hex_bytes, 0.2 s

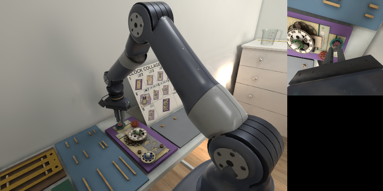R -148 470 664, 0 100 0, -94 0 34, 15. Base. Camera 537, -3 46 89, 100 7 0

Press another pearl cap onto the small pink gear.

81083F7FC800800800FFE800800800
